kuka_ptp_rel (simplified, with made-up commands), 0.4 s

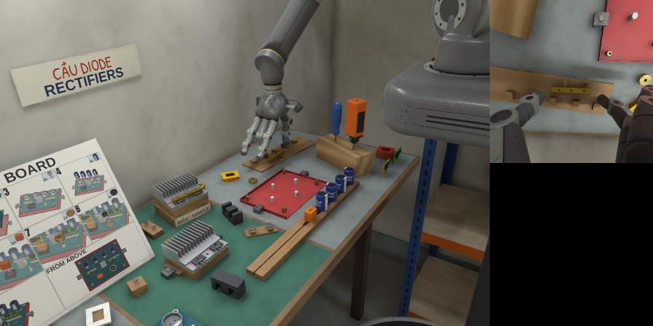R joints 36 61 25 95 -54 40 -82, 600 -169 62, 0 -1 -100, 6 100 -1, 97, tips 0 -61 176, 30 122 159, 0 59 178, -30 124 157. Torso joints 910. Base. Camera -41 796 570, 56 -70 -44, -80 -60 -7

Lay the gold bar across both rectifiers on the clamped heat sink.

PTP_REL {A1 -0.57, A2 2.00, A3 -0.97, A4 -0.77, A5 -0.55, A6 -1.62, A7 0.60}
GRIP(97.7)
